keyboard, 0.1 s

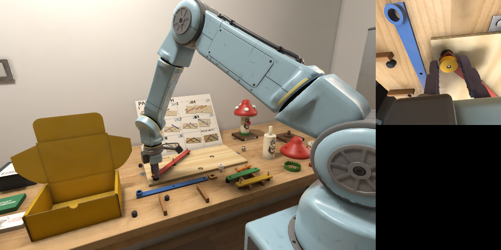R -134 359 594, 0 100 0, -45 0 89, 33. Base. Camera 403, -1 29 96, 100 5 0

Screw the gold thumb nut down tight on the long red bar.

> d1 w3 q8 x10
